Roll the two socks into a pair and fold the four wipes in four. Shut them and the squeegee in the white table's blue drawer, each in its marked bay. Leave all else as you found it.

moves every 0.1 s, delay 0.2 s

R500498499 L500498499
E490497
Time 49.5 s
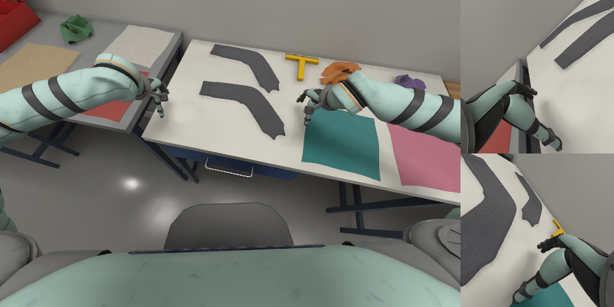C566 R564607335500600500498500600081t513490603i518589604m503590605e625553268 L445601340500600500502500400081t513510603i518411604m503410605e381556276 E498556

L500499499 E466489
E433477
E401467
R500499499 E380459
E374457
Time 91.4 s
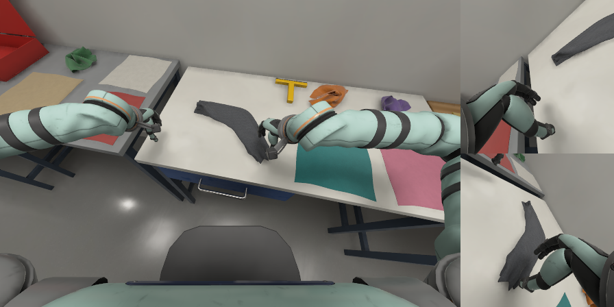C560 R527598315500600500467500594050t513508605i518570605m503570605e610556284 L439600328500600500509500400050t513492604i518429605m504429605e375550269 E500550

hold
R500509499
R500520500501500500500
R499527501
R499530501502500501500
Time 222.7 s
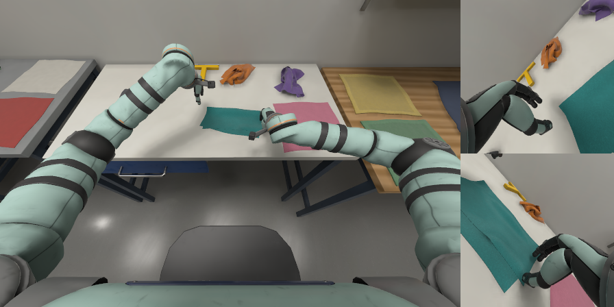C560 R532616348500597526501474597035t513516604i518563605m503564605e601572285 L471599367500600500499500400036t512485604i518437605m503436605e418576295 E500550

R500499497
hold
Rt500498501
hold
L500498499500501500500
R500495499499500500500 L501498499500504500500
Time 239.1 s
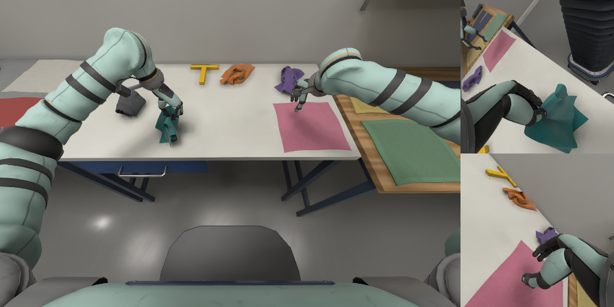C560 R557595352500600500501500600036t513515604i518563605m503564605e614550280 L450597340463593500407463501000t514465603i518453605m504452605e399565290 E500550

L515511498501500506500
L516512498500500506500
L516512498500500506500
L515512498500500506500
L514512498500500505500
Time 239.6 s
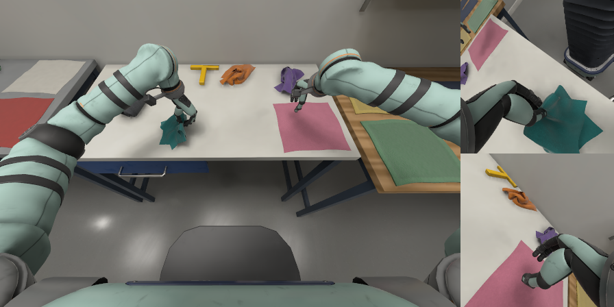C560 R557595353500600500501500600036t513515604i518563605m503564605e614550280 L458605340453588501412453501000t514464603i518453605m504452605e407568294 E500550

L514511498501500505500
L514510499501500505500
L513509499500500505500
L512509499500500504500
L512507499500500503500
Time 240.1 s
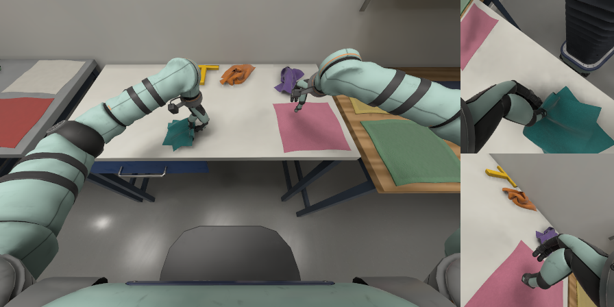C560 R557595352500600500501500600036t513515604i518563605m503564605e614550280 L466612340443582501418443501000t514464603i518453605m504452605e416570297 E500550

L510505499501500502500
L506503498501500501500
L502501498
L500499499500500500500
L499498499
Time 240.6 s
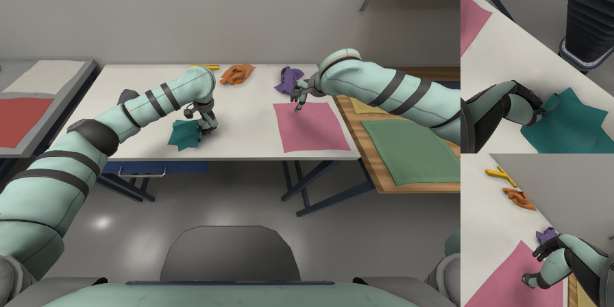C560 R557595352500600500501500600036t513515604i518563605m503564605e614550280 L472616340439579501421439500000t514464603i518453605m504452605e422571299 E500550

hold
Lt500488495i499510496
L499498499500500499500t500491496i499508497m500504498
L499497499500500498500t500492497m500504499
L499497499500500497500t499495498i500505498m500502499
L499498499500500497500t499503501i500500499m500499500
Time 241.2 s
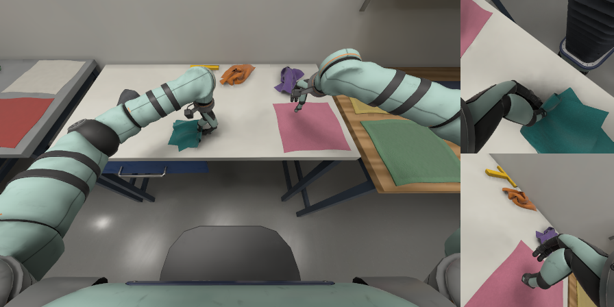C560 R557595352500600500501500600036t513515604i518563605m503564605e614550280 L472616340439579501421439501000t514465603i517452605m503452605e422571299 E500550

L500498499500500497500t498509501i500495500m500495500
L500497499500500496500t498508502i500496501m500496501
L500497499500500497500t499509501i500493501m500494500
L499497499500500497500t500505500i500497500m500497500
L499497499500500497500t500506500i500495500m500495500
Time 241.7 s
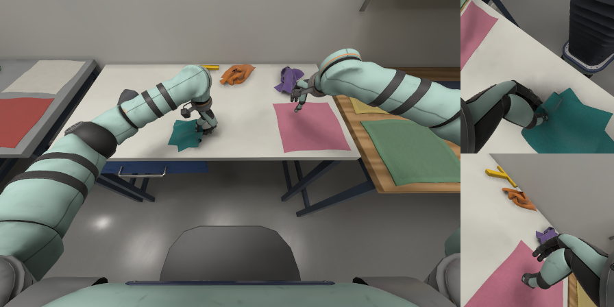C560 R557595352500600500501500600036t513515604i518563605m503564605e614550280 L472615340444583501417444501011t513472604i518449605m503448605e420572298 E500550

L499497498500500497500t500502500i500498500m500498500
L500498498500500497500t500505500i500495500m500495500
L500498499500500497500
hold
L499498499
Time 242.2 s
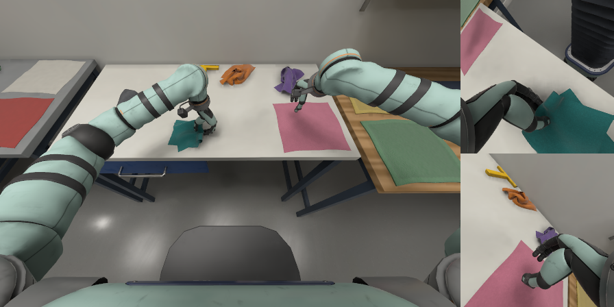C560 R557595352500600500501500600036t513515604i518563605m503564605e614550280 L473615340449586500414449501024t512479604i518443605m503442605e419573297 E500550

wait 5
L500499499
hold
hold
L500498499
hold
L503497499501500498500t500501500i500498500m500499500e504505499
L510496499501500496500
L513493499500499493500t500503500i500497500m500497500
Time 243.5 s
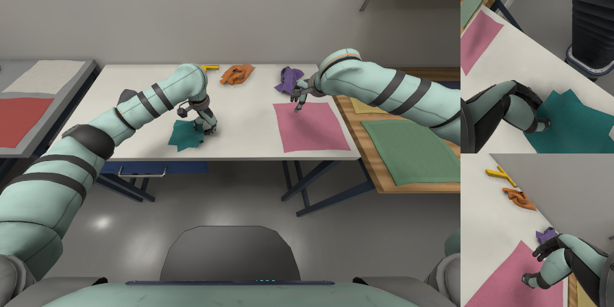C560 R557595352500600500501500600036t513515604i518563605m503564605e614550280 L473615340450586500414450501028t512481604i518441605m503440605e419573297 E500550

L513489499500498490500
L509485499501496488500
L504481501501493487500
L500479502501491486500
L498480502501490486500
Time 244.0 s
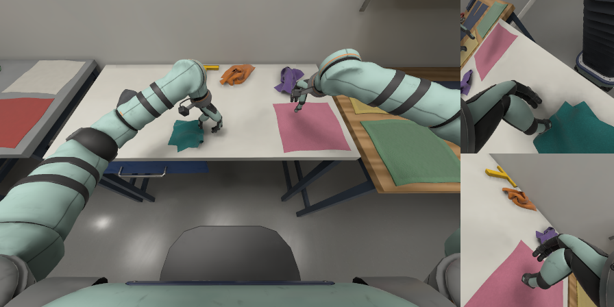C560 R557595352500600500501500600036t513515604i518563605m503564605e614551280 L479611340463593500407463497034t512483604i518437605m503437605e419575296 E500550

L498483503502489489500
L499487504502487492500
L499489505502486494500
L499490506502485495500
L499490507502485495500
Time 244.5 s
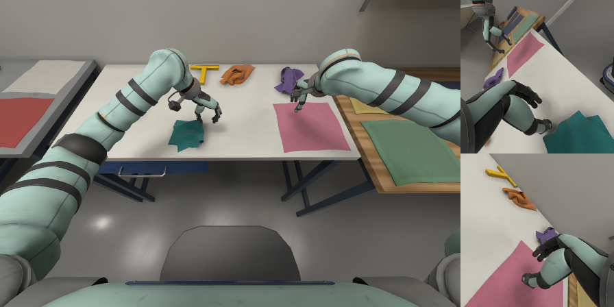C560 R557595353500600500501500600036t513515604i518563605m503564605e614551280 L480602342485599497404485477034t512484604i518437605m503437605e413576293 E500550

L498491509503485495500
L498493510503485496500e500506498
L498494510502484496500
L498495509502486496500
L499497507502490496500
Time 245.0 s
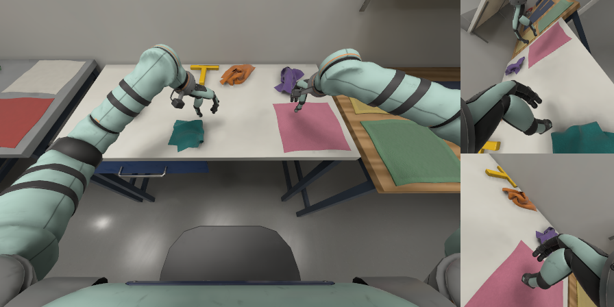C560 R557595352500600500501500600036t513515604i518563605m503564605e614550280 L480597347495600498414495450034t512484604i518437605m503437605e410577292 E500550

L499498504501494498500
hold
L499499499501500500500
hold
hold
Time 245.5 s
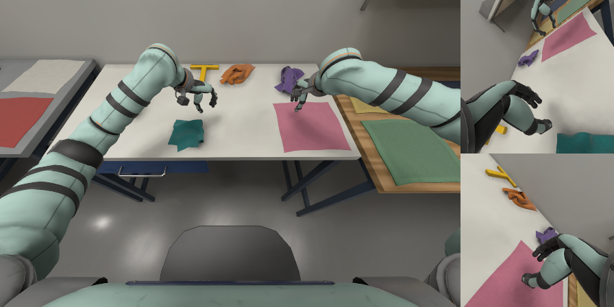C560 R557595352500600500501500600036t513515604i518563605m503564605e614550280 L480596351500600500423500436034t512484604i518437605m503437605e410578291 E500550

B500497500
B500489500
B500478500
B501467499
B501456499
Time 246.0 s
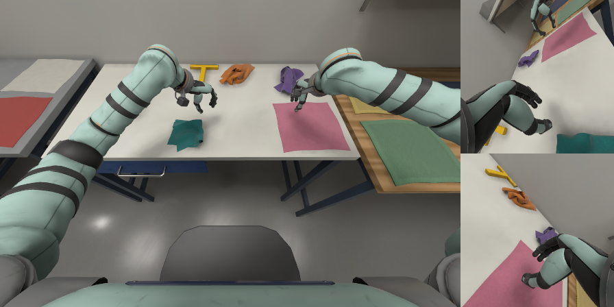C560 R558594352501600500501500600036t513515604i518563605m503564605e616550280 L480596351500600501423501436034t512484604i518437605m503437605e412579291 E500550

B500448499
B500442499
B501438499
B501436499
B501436499
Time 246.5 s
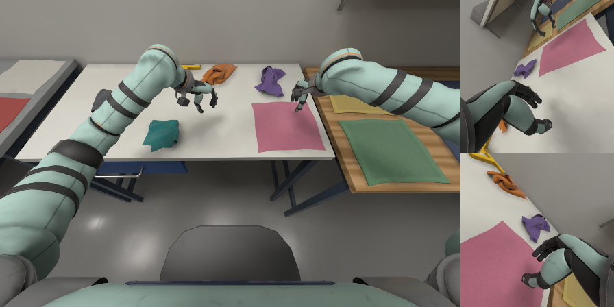C560 R557595352500600500501500600036t513515604i518563605m503564605e615550279 L480596351500600500423500436034t512484604i518437605m503437605e410578291 E500550

B501439499
B501444499
B500450499
B500459500
B501469500
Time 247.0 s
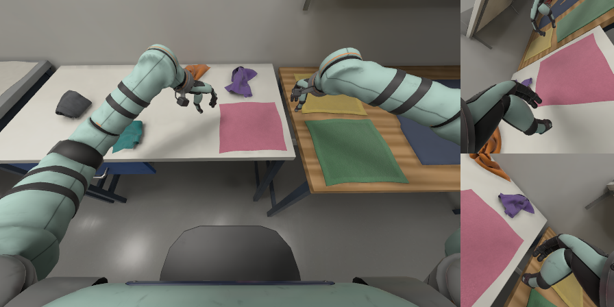C560 R557595352500600500501500600036t513515604i518563605m503564605e613550280 L479596351500600500423500436034t512484604i518437605m503437605e409579291 E500550

B501480499
B500491500
hold
hold
hold
